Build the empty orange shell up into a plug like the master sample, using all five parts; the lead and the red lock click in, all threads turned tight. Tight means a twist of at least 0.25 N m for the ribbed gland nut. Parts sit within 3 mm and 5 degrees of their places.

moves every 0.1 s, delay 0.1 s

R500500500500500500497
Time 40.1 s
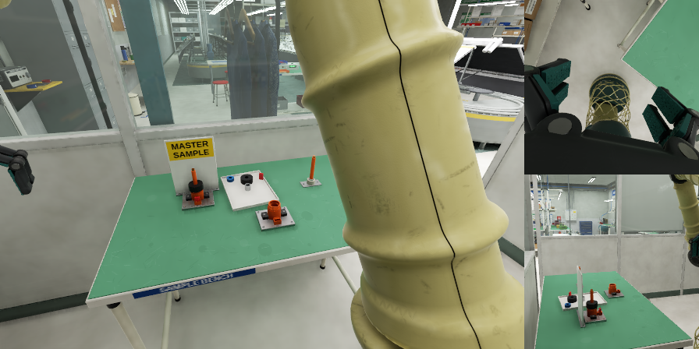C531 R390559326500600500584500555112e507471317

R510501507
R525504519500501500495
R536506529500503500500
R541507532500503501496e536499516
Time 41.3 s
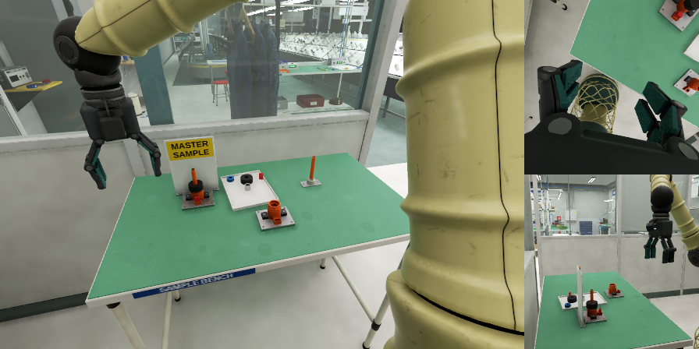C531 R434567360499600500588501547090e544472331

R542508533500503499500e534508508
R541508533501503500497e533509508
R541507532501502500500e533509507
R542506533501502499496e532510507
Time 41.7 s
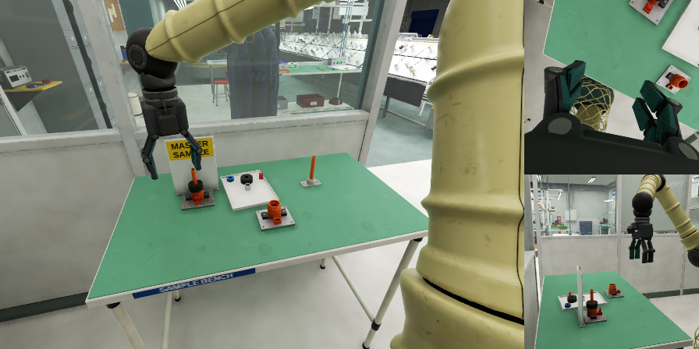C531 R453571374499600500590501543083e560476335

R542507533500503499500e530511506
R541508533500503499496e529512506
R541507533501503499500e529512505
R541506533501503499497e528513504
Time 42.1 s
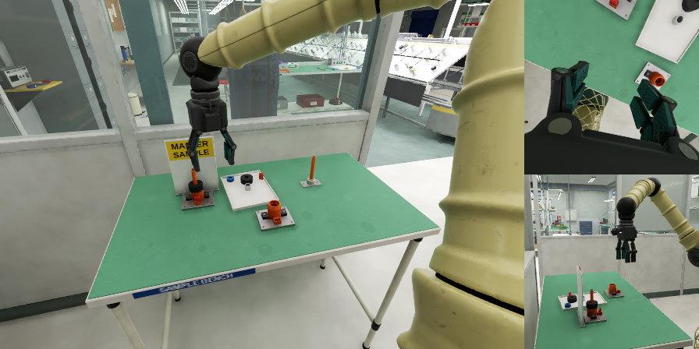C531 R472574389499600499592501540075e574481338

R542507533e528514504
R542507533500502499496e527514504
R541507533500503500500e525514504
R541507533501503500496e524514503
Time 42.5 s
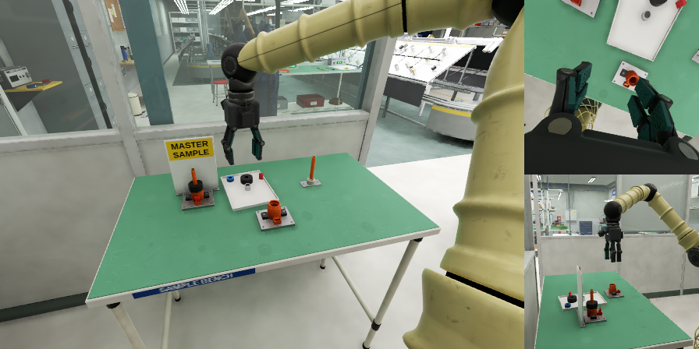C531 R490578403499600499593501537068e587488341

R541507533501503499500e522514503
R541507533501503499496e520515503
R542507533e519515503
R542506533501502499497e518515504
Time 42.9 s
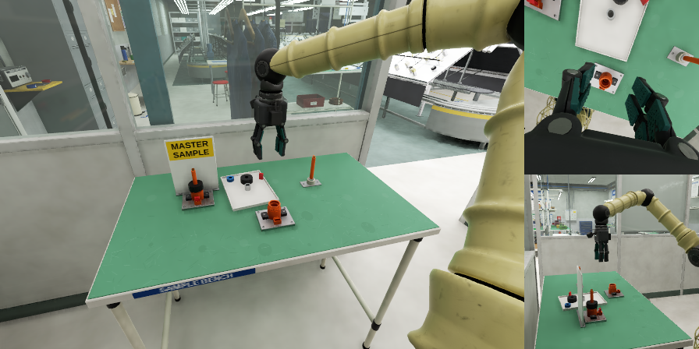C531 R509581418499600500594501533059e598495342

R541506533501503499500e516515505
R541506533500503499496e514515505
R541506533500503499500e512514505
R541506533501503499496e511514505
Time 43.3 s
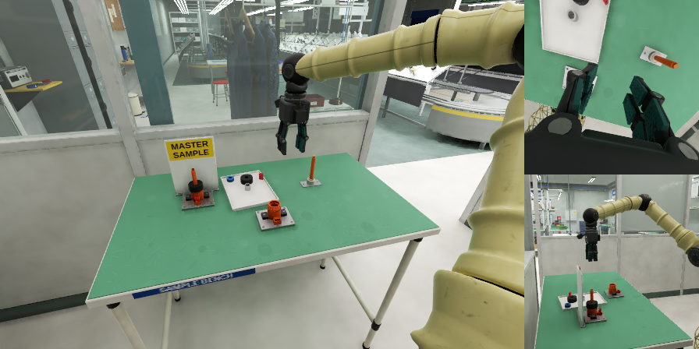C531 R527585432499600499596501529052e606503344

R540508532501503499500e510515506
R537512529e508515507
R528517523501502499500
R519522516501502499500
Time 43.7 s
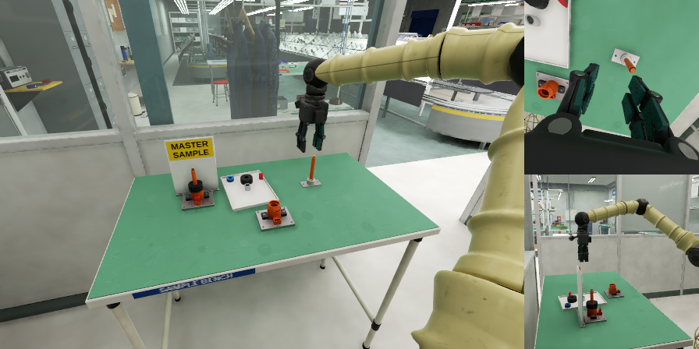C531 R544590445500600499597501526048e611510347

R510517508501502500500
R502507502501501500497
R499499499501500499497
R499498499
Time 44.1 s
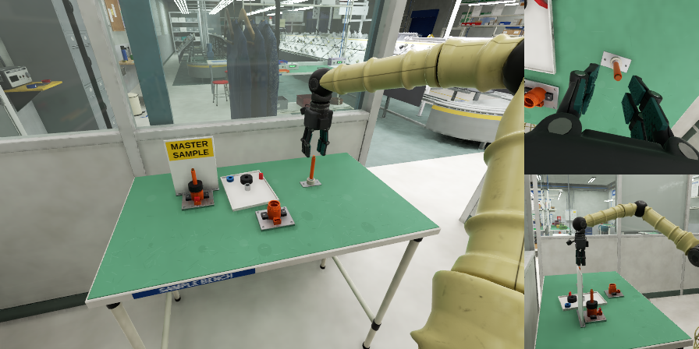C531 R548596449500600500597500524045e612513349

R499499500500500500500
hold
hold
hold
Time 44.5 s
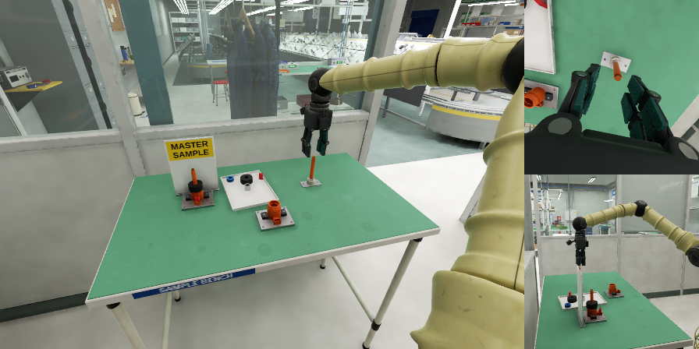C531 R548596449500600500597500524045e611513349

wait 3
R499499499
hold
hold
R500500500
R502506503
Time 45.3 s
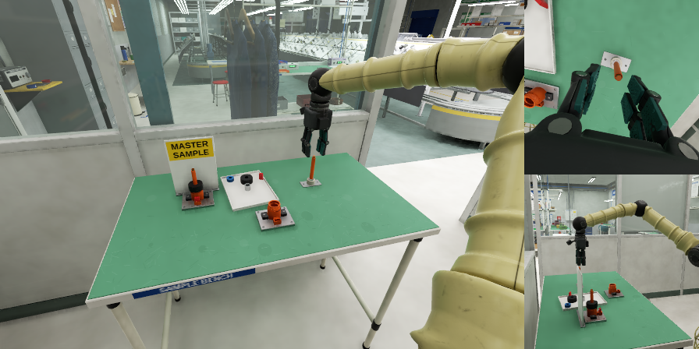C531 R548596449500600500597500524045e611513349

R504513505
R504521505e502511507
R503527504e503513507
R501527502e502511507
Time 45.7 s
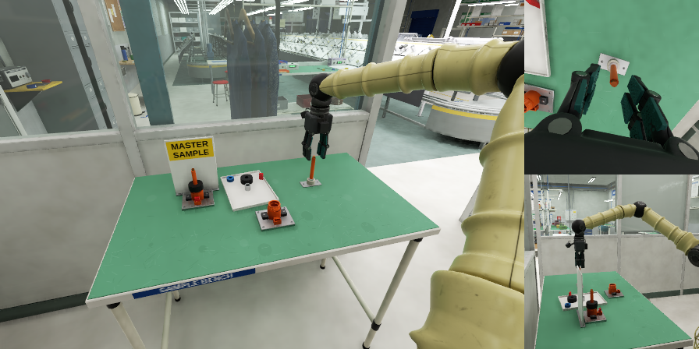C531 R550602450500600500597500524045e612515351

R500523500
R499516499
R499510499
R500504499
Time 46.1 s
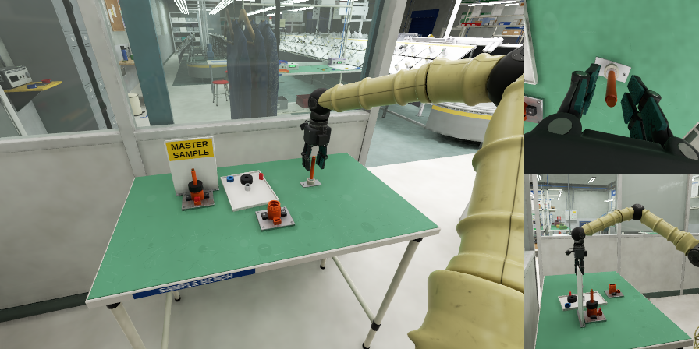C531 R550612451500600500597500524045e612519354

hold
hold
R499499500500500500460
R499499500500500500460
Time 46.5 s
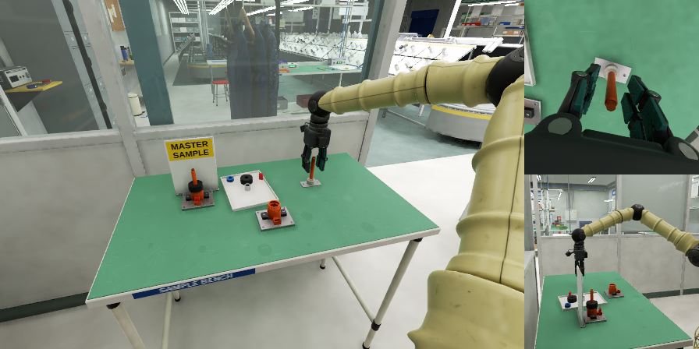C531 R550614451500600500597500524045e612520354

R499499499500500500460
R500499499500500500476
hold
hold
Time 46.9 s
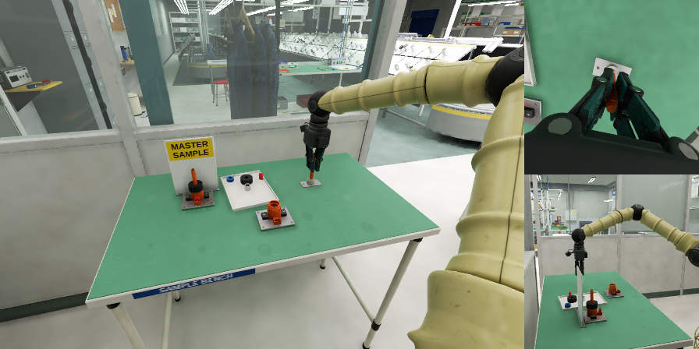C531 R550614451500600500597500524008e612520354

hold
hold
R499490499
R498480498
R495475494e501492493
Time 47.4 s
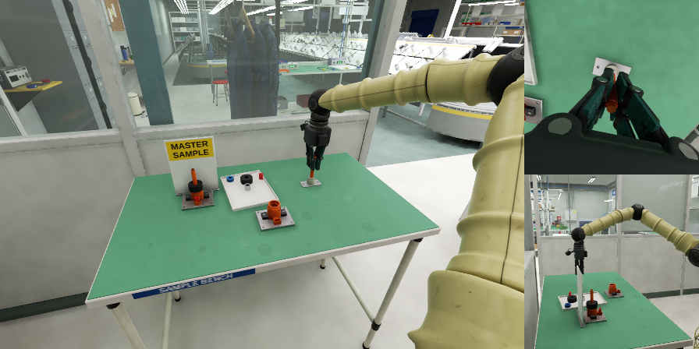C531 R550611451500600500597500524008e612519353

R491477488e502492492
R482481478e502488489
R474485467e500485488
R470487461e499483487
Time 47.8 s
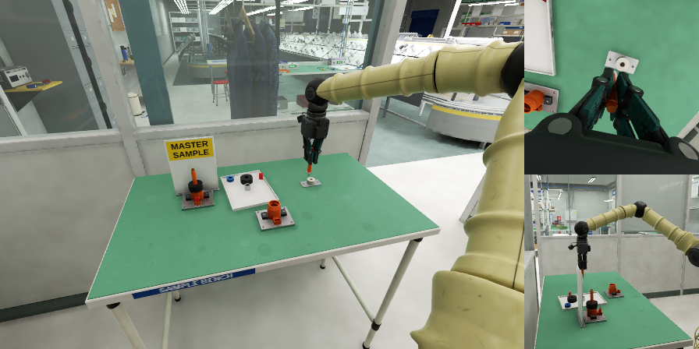C531 R544602444500600500597500524008e612514350

R467488459e498483487
R466489458e496484488
R467490458e495484488
R468490459e494484489
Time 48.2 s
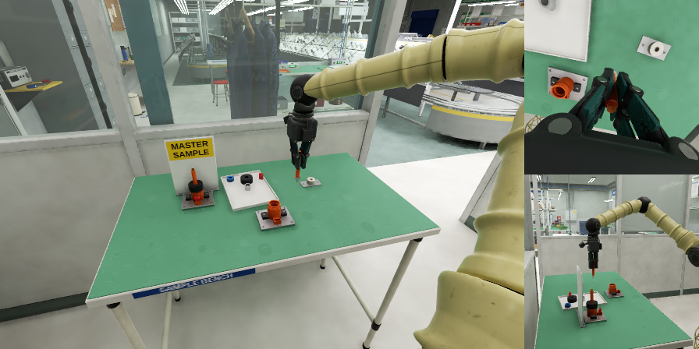C531 R530597426500600501597500524008e611506344

R467490459e492483490
R468493461e491485492
R472496465e491487494
R478501472e492491497
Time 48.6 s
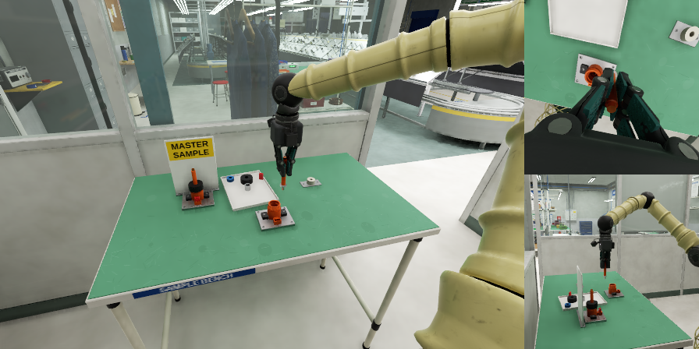C531 R517594409500600500597500524008e608499339

R484503480e494495499
R491503489
hold
hold
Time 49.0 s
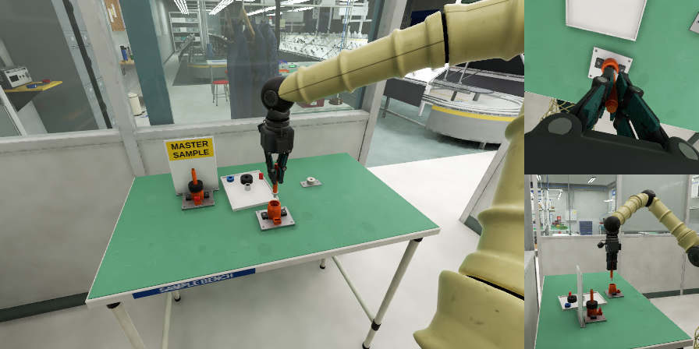C531 R511595402500600500597500524008e605496338

hold
R499502497
R499505495
R499508496
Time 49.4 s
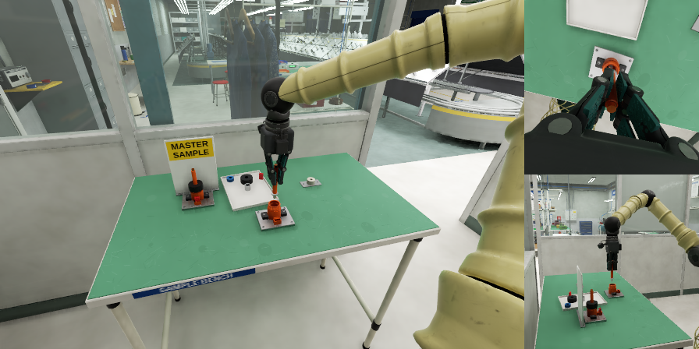C531 R511596401500600500597500524008e605496338

R499510497
R500513498
R500515500e499504506
R500515500e499505507
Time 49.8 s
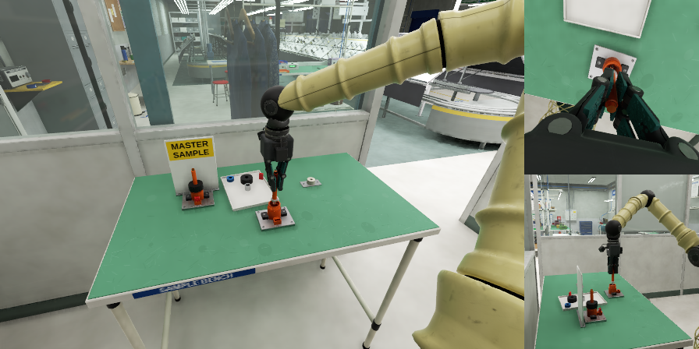C531 R511601400500600500597500524008e604496339

R500515500e498504506
R500512499e498503504
R499509499e499503503
R499507499e499502503
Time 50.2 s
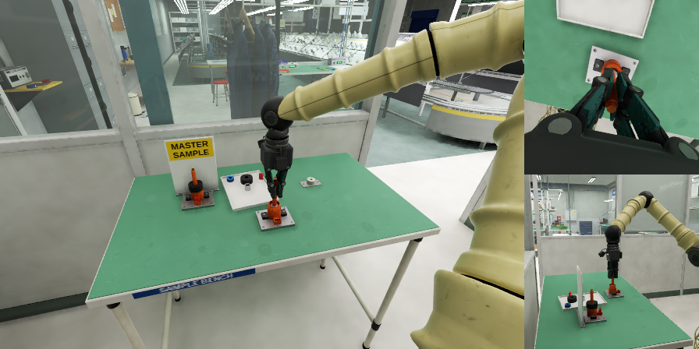C531 R511607400500600500597500524007e603498342

R500507500e499501503
R500504500e499501502
Re500501500
hold
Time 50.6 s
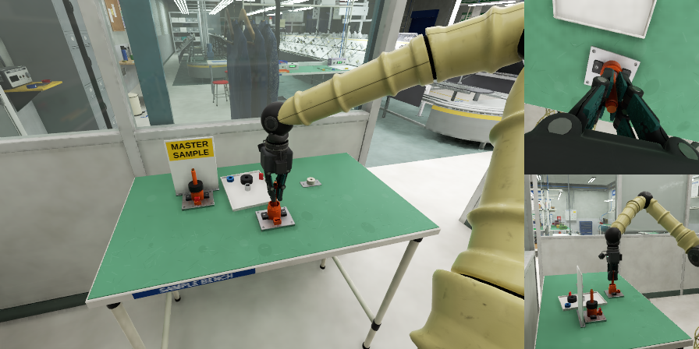C531 R511609400500600500597500524007e603499343

hold
R499505499
R499510499
R499512499
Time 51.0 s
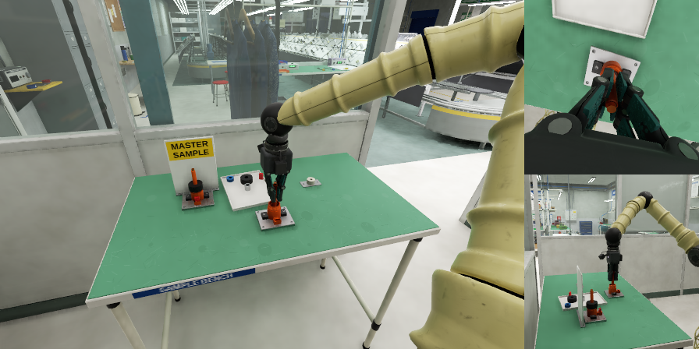C531 R511610401500600500597500524007e602499343

R500512500
R500512500
hold
R500504500e503504502
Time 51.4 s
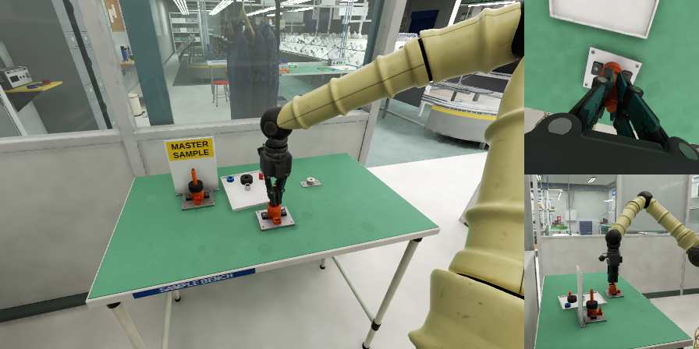C531 R511612401500600501597500524007e601499344

R500501499e504503501
R500498499e502501500
R500497499e501500499
R500496499e501500499
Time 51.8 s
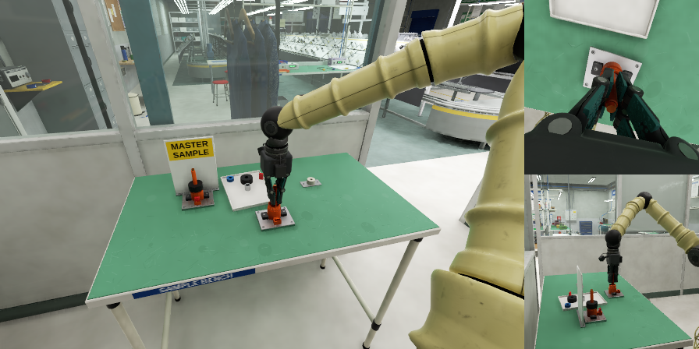C531 R511612400500600500597500524007e602499344

Re501500500
hold
hold
R499498499500500499526
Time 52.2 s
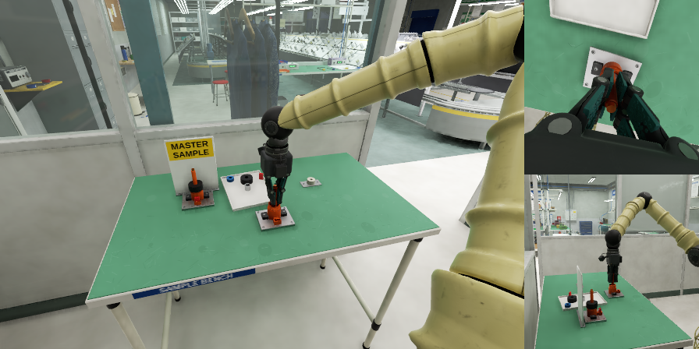C531 R511612400499600500597501524007e603500344

hold
R500500499
R500501500500500500500
R500501500
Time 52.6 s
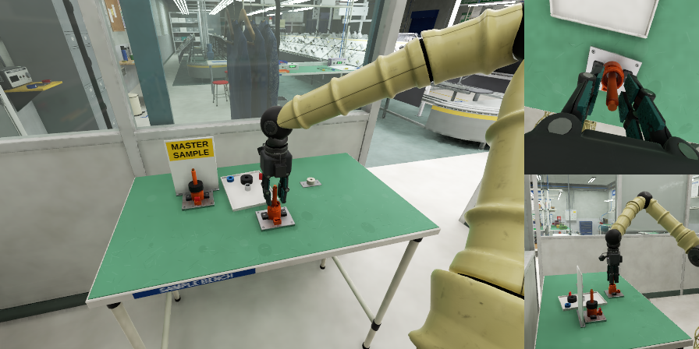C531 R511612400500600500597500524034e602499344

hold
hold
hold
R495493515500500500509
R489488530500501500512e486503512
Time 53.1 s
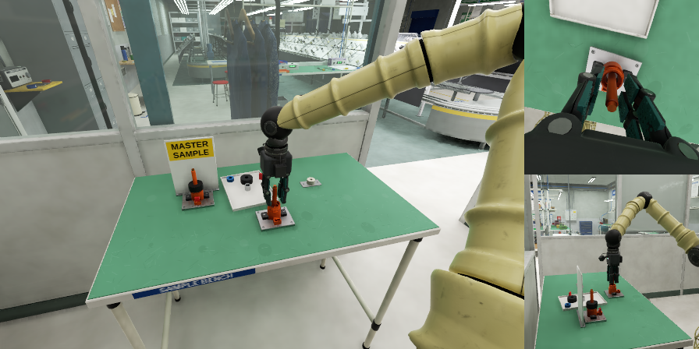C531 R511612401500600500597500524034e602499344

R482495538500502500500e477505520
R477503541500503500511e468506524
R474508542500503500500e463508526
R472511542501503500500e461510526
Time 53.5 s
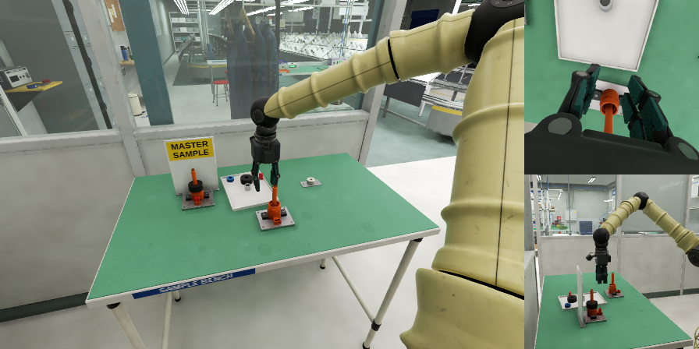C531 R502610418500600499598500521045e592501352

R472513540501504501500e461511525
R473514538501504501500e464513524
R478515531501503500500e470513520
R485515522501503500500e478512515
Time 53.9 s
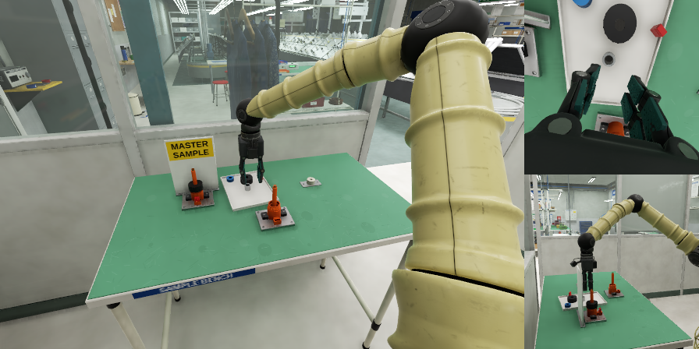C531 R491616436500600499599500515045e575506363

R492510511
hold
hold
hold
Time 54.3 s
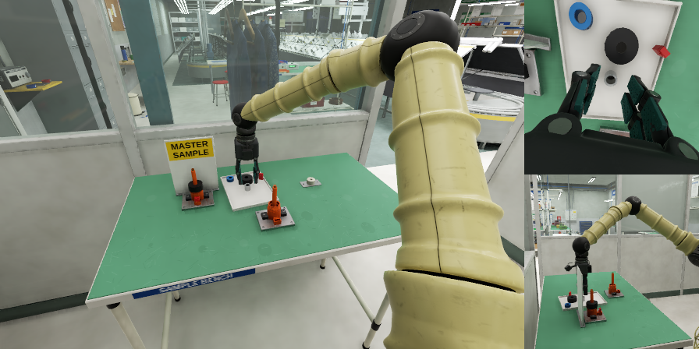C531 R488620440500600500599500513045e568510368

R499504499
R499509499
R499512500
R499512500
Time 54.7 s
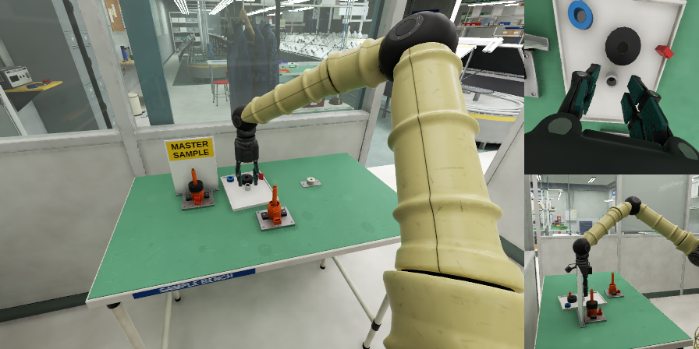C531 R488622440500600500599500513045e568510368

R499509499
R500504499
R500501499
hold
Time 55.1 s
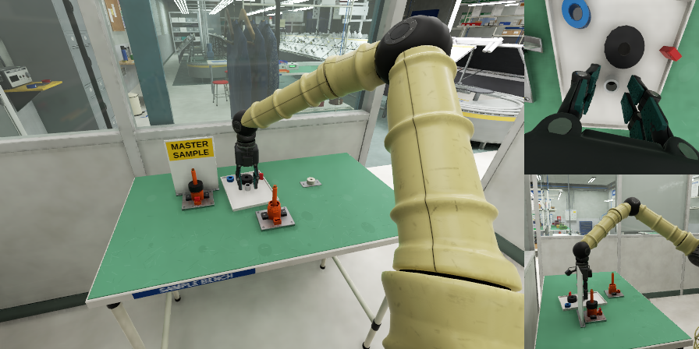C531 R488626440500600500599500513045e567512369

hold
R499499500500500500465
hold
hold
hold
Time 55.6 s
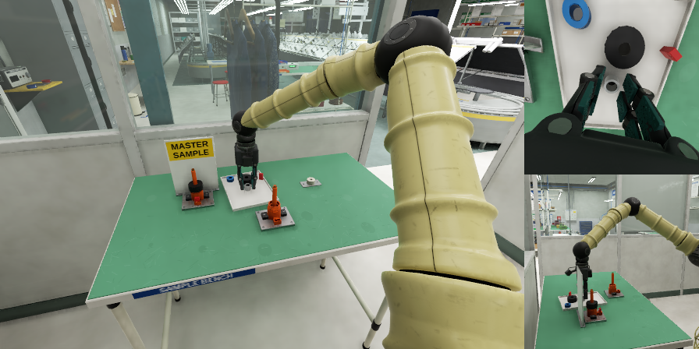C531 R488626440500600500599500513019e567512369

hold
hold
R502488496
R505476491
R510469482e521485484
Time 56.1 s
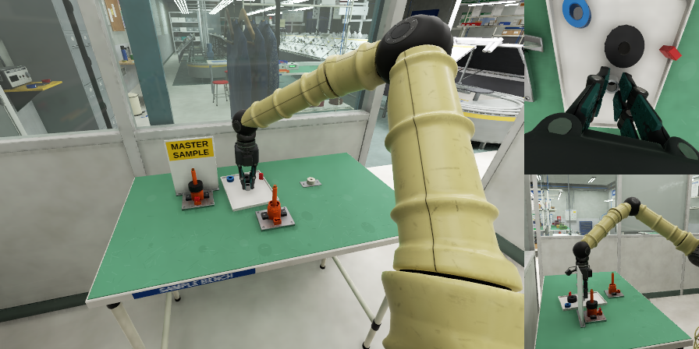C531 R488624439500600500599500513018e568510368

R515469474e528484480
R518470470e529482476
R519469469e529482474
R518468468e529484474
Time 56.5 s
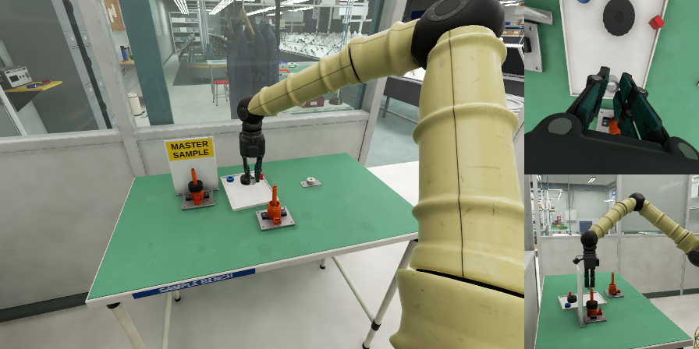C531 R494611429499600501599500513018e578503359

R519469467e530485473
R519470467e529487472
R519472468e528489473
R517479469e526493476
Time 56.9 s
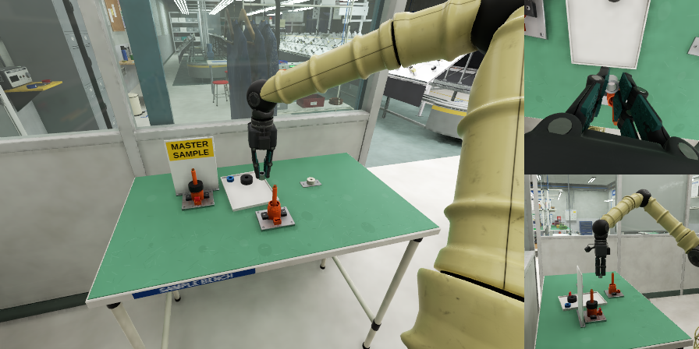C531 R502597416499600501599500513018e592496347

R516488471
R514497476
R511501481
R506502489
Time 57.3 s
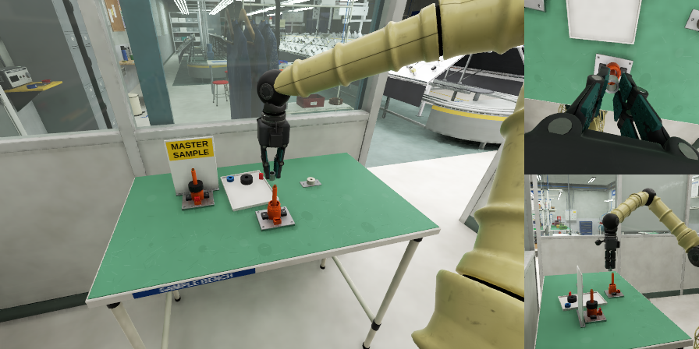C531 R509591403500600501599500513018e602494338

hold
hold
R500500500
hold
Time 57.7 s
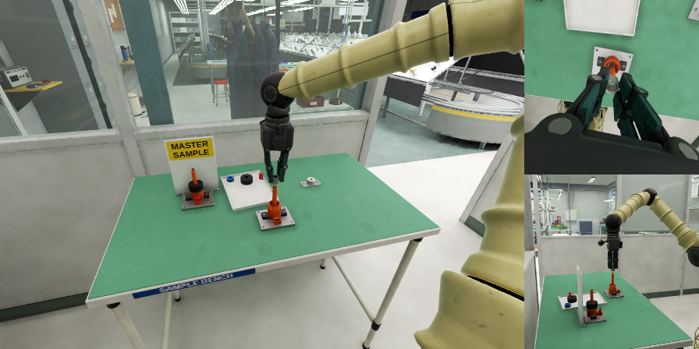C531 R511592401500600500599500513018e604494336

hold
R499502500
R499505499
R500509499e502504504
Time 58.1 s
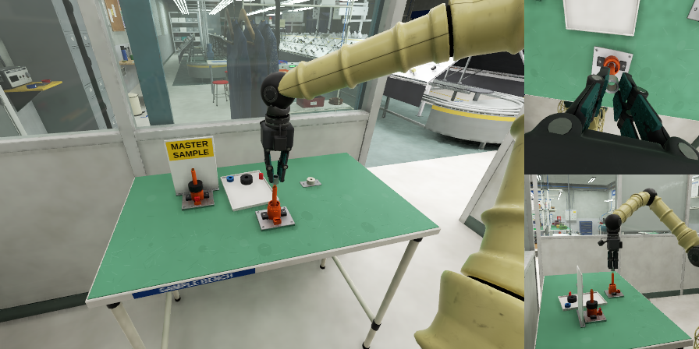C531 R511592401500600500599500513018e604494336

R500513500e502506506
R500519500e499505507
R499525500e497506509
R499528500e496506510
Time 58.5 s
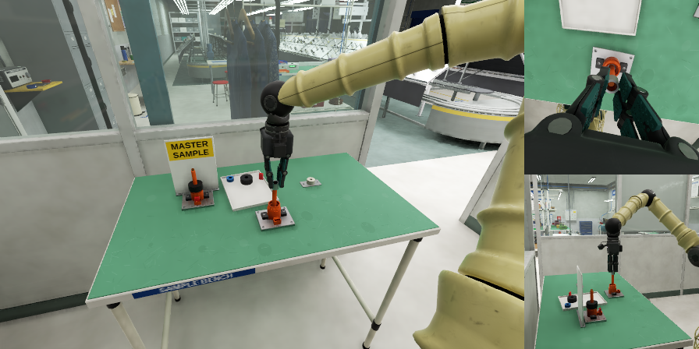C531 R511598400500600500599500513018e604496338

R500529500e496506510
R500525500e497506509
R500521499e497505508
R500514499
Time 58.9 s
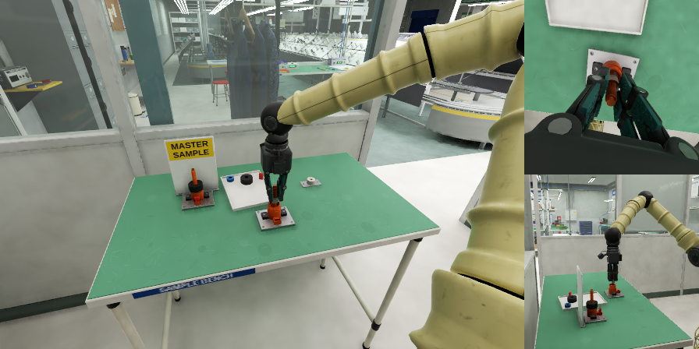C531 R511611401500600500599500513018e601498343

R499509500
R499505500
hold
hold
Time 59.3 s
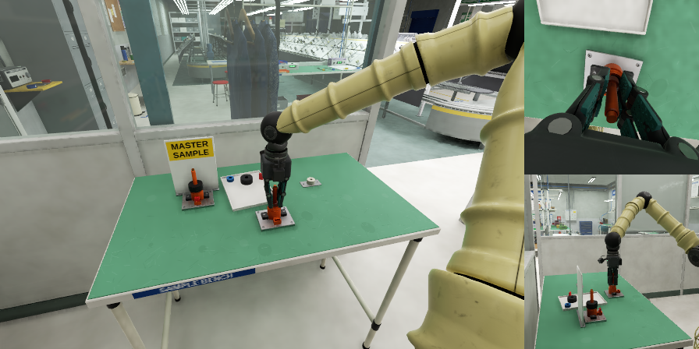C531 R511616401500600500599500513018e600499345

hold
R500499499500500500518
R500500500
hold
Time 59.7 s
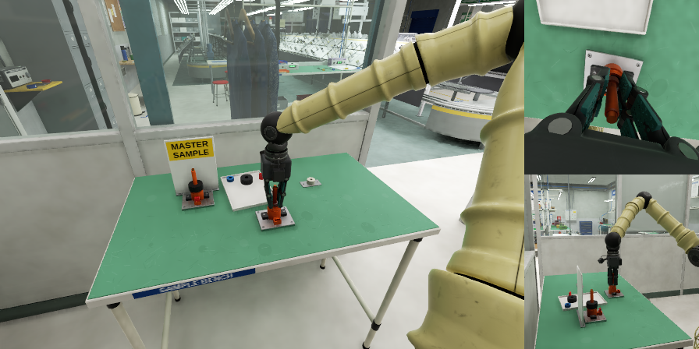C531 R511616401500600500599500513018e600499345

hold
hold
hold
R497494516500500500506
R494489533500499500511e492506511
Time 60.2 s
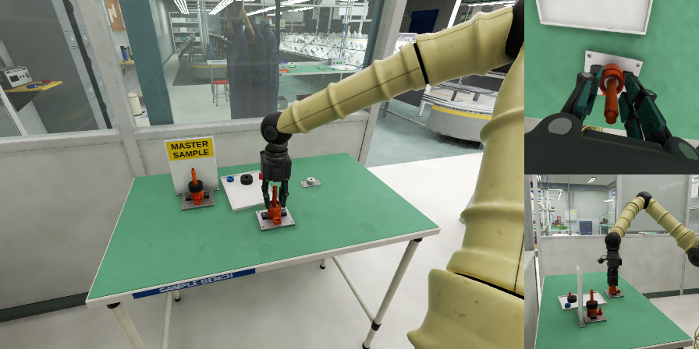C531 R511616401500600500599500513036e600499345

R489490542500497500500e486509517
R485495544501494500500e480511522
R476499543501488500500e473513526
R469502540500483500500e468514528
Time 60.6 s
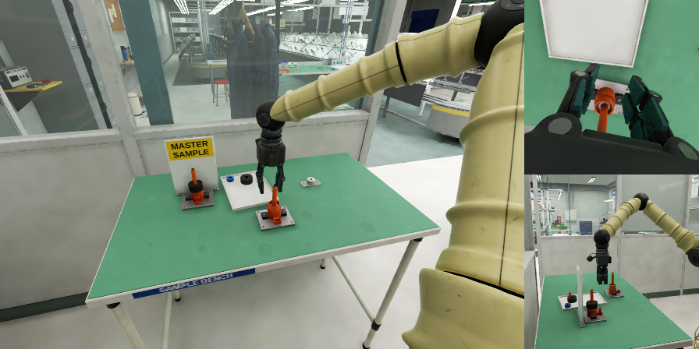C531 R507612418500600500598500518047e594503352

R465504538501480500500e465516528
R464505537501479500500e465517527
R463505537501478501500e463519526
R462505537501478501500e462520524
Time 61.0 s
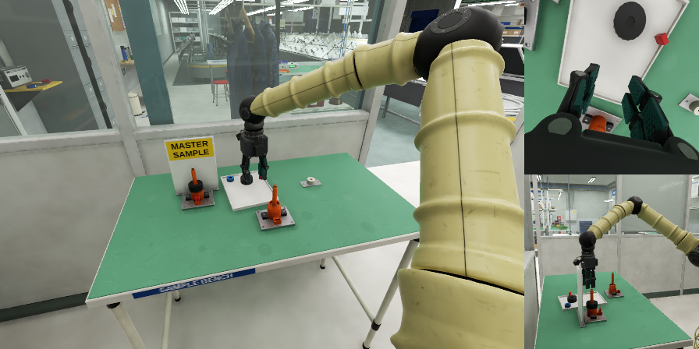C531 R493614435501600499589500545047e579510365

R463507535501479500500e462521522
R463508533501481501500e462521520
R467510525501485501500e467519516
R473511516502489500500e473516512
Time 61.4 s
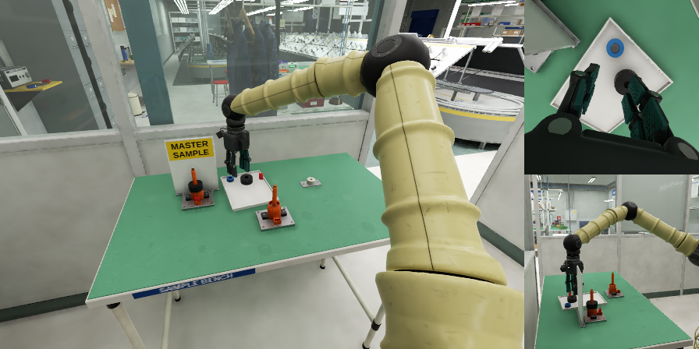C531 R477616451500600499571501570047e561519375

R484507507502494500500e485508506
R494502501501498501500e496501501
Re501499500
hold
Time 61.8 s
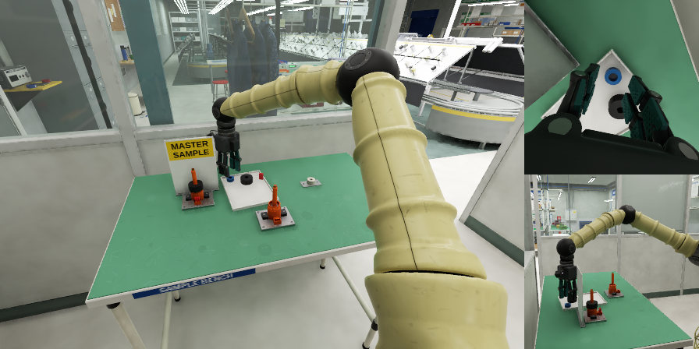C531 R470620455500600500563500577047e554524378

R499501500
R499506501
R499511502
R499514502
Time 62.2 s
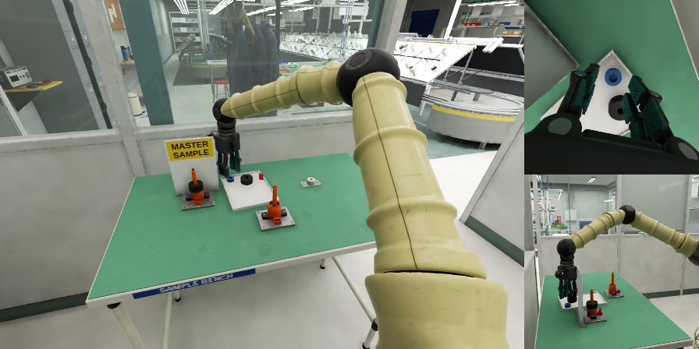C531 R469621456500600500563500577047e554524379

R499515501
R500511500
R500505499
R500501499
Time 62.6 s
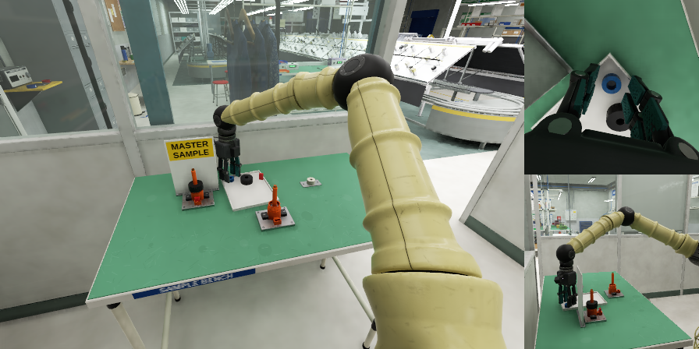C531 R469627456500600500563500577047e552527380

hold
R499500500500500500467
hold
hold
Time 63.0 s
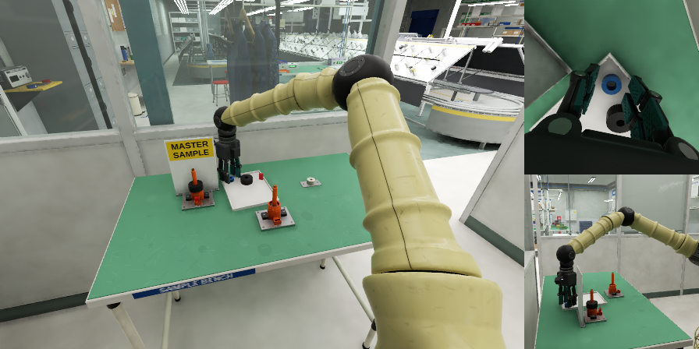C531 R469628456500600500563500577046e552527380

R500499499
hold
hold
R501487499
